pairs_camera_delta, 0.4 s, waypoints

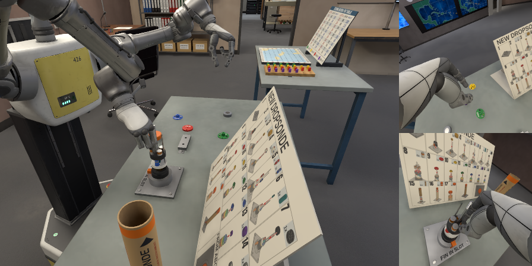R -148 45 742, 19 80 57, 55 39 -74, 2, tips 16 37 134, 18 63 135, 7 49 68, -11 46 60. L 85 -265 908, -3 97 23, -97 -9 24, 9, tips 16 -33 134, 17 -69 136, 7 -47 80, -11 -44 71. Base. Camera 566, -1 -86 -52

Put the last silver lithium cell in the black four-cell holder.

R: position x=+1 y=+3 z=+1 rotation rx=-0.4 ry=+0.1 rz=+0.0 grip=+1 thumb thumb_x=+0 thumb_y=-1 thumb_z=+0 index index_x=+0 index_y=+0 index_z=+0 ring ring_x=+0 ring_y=-1 ring_z=+1 | L: position x=+0 y=+0 z=+0 rotation rx=+0.0 ry=-0.1 rz=-0.4 grip=+1 thumb thumb_x=+0 thumb_y=+0 thumb_z=+0 index index_x=+1 index_y=+0 index_z=+0 middle middle_x=+0 middle_y=+0 middle_z=+0 ring ring_x=+0 ring_y=+0 ring_z=+0 | base forward=+0 left=+0 turn_left=+0.0
